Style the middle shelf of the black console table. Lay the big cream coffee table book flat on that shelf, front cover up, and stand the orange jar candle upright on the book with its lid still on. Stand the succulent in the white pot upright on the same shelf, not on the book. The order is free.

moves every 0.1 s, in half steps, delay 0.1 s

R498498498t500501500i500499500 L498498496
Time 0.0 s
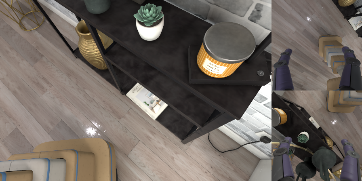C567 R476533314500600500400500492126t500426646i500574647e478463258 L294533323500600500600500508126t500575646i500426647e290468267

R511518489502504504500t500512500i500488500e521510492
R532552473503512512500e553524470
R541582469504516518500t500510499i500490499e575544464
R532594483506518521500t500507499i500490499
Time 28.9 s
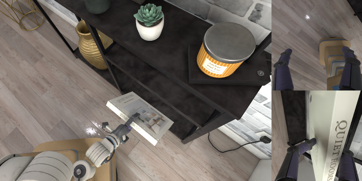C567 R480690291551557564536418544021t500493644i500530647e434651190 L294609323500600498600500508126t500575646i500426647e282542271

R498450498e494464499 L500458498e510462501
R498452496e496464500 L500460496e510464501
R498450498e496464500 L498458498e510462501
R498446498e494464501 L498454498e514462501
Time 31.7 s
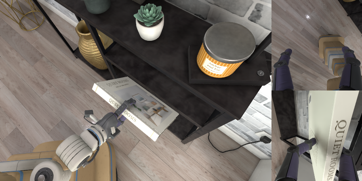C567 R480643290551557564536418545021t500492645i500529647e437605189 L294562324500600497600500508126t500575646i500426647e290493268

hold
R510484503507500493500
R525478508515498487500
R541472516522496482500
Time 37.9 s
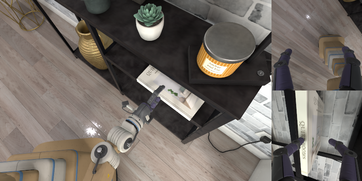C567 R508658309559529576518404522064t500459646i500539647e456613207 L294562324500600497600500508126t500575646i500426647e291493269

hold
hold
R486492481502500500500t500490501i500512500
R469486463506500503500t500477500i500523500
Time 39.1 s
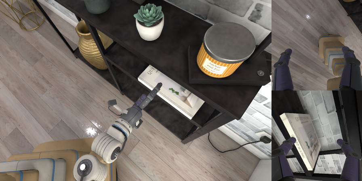C567 R497637304553524581551414492108t500437646i500562647e450608194 L294562324500600497600500508126t500575646i500426647e291493269

R488446505524502528500
R488448505524502528500
R486450505524502530500
R488452505524502530500
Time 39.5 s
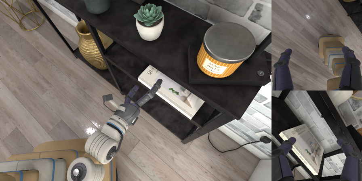C567 R494627306550521584568430477108t500437646i500562647e450606191 L294562324500600497600500508126t500575646i500426647e291493269

R490452505524502530500
R489452507522502530500
R489452509521500532500
R491452511521500532500
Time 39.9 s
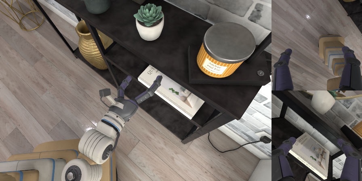C567 R492618307547520586580448468108t500437646i500562647e450606191 L294562324500600497600500508126t500575646i500426647e291493269

R495450516521498532500
R496448522519498532500
R501446532517496532500
R506442543517492534500
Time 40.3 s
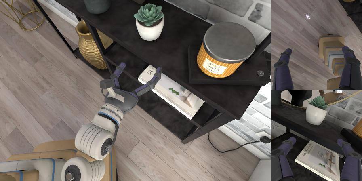C567 R491608311542518589589474463108t500437646i500562647e455606192 L294562324500600497600500508126t500575646i500426647e291493269

R515436557515488533500
R518436566513486531500
R514458545
R505482514501496506500
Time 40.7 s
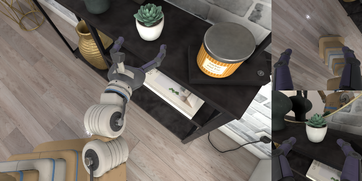C567 R493596324530517594595498469108t500437646i500562647e476603202 L294562324500600497600500508126t500575646i500426647e291493269

hold
R496496496
hold
hold
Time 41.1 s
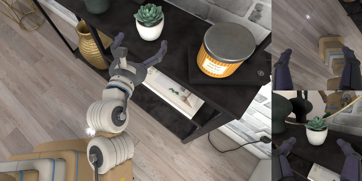C567 R493595325529518594595499470108t500437646i500562647e481601204 L294562324500600497600500508126t500575646i500426647e291493268

R498498498
R498500498
hold
hold
hold
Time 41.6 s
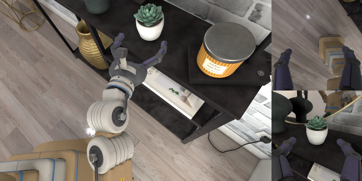C567 R493596325529518594595499470108t500437646i500562647e480601204 L294562324500600497600500508126t500575646i500426647e291493268

R506500523
R514504547
R517506558
R516504554
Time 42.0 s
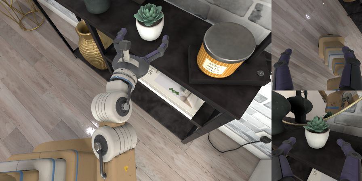C567 R495597331529518594595499470108t500437646i500562647e481602209 L294562324500600497600500508126t500575646i500426647e291493268

R514502547
R513502539
R509500533
R506500525
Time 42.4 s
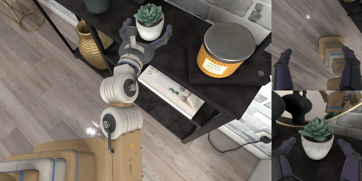C567 R499598342529517594595499470108t500437646i500562647e483604219 L294562324500600497600500508126t500575646i500426647e291493268

R503498512
hold
L498498496
Rt500506501i500495500
hold
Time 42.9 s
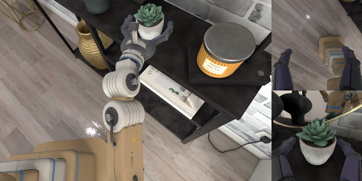C567 R499599344529518594595499470106t500439646i500561647e484604223 L294561324500600497600500508126t500575646i500426647e291492268

Rt500505500
Ri500495500
Ri500495500
Rt500501500i500495500
Rt500503500i500495500
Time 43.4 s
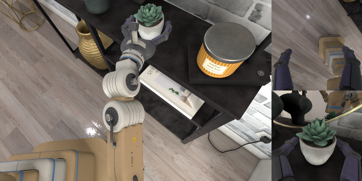C567 R499599344529518594595499470093t500444646i500554647e484604223 L294561324500600497600500508126t500575646i500426647e291493268

Rt500504500i500495500
Rt500504500i500495500
Rt500503500i500495500
Rt500503500i500499500
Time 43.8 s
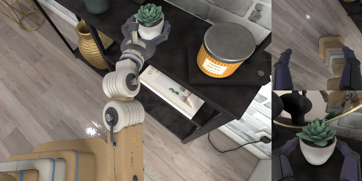C567 R499599344529518594595499470085t500447646i500549647e484604223 L294562324500600497600500508126t500575646i500426647e291493268

Rt500503500i500501500
Rt500504500
Rt500504500
hold
Rt500502500
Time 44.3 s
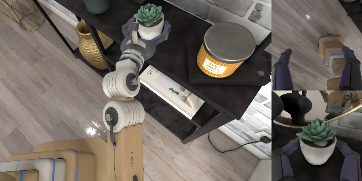C567 R499599344529518594595499470078t500454646i500549647e484604223 L294562324500600497600500508126t500575646i500426647e291493268

Rt500502500
hold
Rt500501500i500494500
Rt500508500i500484500
Rt500515499i500474498
Rt500516498i500474497
Rt500518498i500473496
R498496498t500518498i500472496
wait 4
R498494498
hold
R498494498502500500500
hold
hold
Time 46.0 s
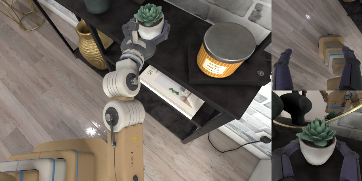C567 R499599344529517594595499470074t500456646i500547647e484604223 L294562324500600497600500508126t500575646i500426647e291493268

R496480498e512492505
R492466495
R471464487
R444472479500502500500
